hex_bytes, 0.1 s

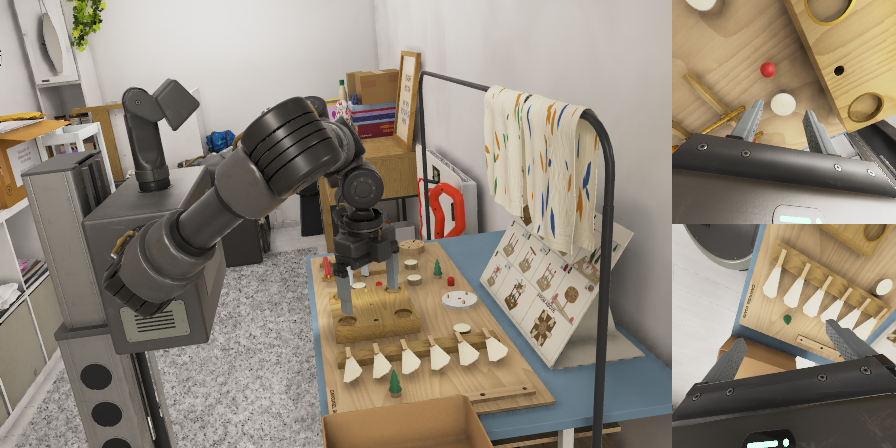R 14 460 938, -1 100 0, 73 0 68, 110. L -10 612 1365, -1 100 0, -64 0 -77, 56. Base. Camera 1407, -3 32 95, 99 11 0

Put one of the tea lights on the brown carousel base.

7728178DE80180789B0008008008008008008007D0800800800
